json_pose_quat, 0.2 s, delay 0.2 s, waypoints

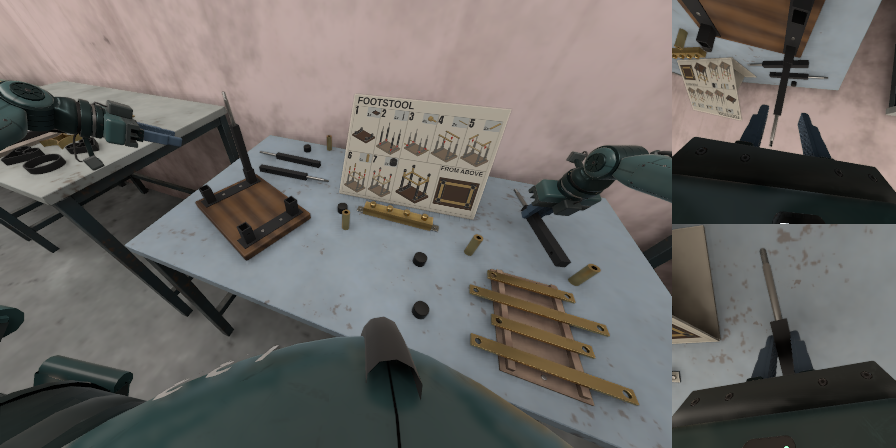R 640 -431 61, 33 1 -94, 2 -100 0, 19. L 568 503 231, 68 -50 -54, 59 81 0, 42. Base. Head 10 46. Camera 109 13 483, 68 12 -72, 17 -98 0
{"right": {"position": [0.640, -0.431, 0.061], "rotation": [0.002, -0.986, -0.009, -0.169], "gripper": 0.019}, "left": {"position": [0.568, 0.503, 0.231], "rotation": [0.457, 0.269, 0.834, -0.150], "gripper": 0.042}, "base": [0.000, 0.000, 0.000], "head": [0.175, 0.802]}

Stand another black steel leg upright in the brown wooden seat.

{"right": {"position": [0.639, -0.430, 0.062], "rotation": [-0.005, -0.985, -0.014, -0.169], "gripper": 0.001}, "left": {"position": [0.569, 0.503, 0.230], "rotation": [0.460, 0.271, 0.832, -0.150]}, "base": [-0.004, 0.033, -0.053]}
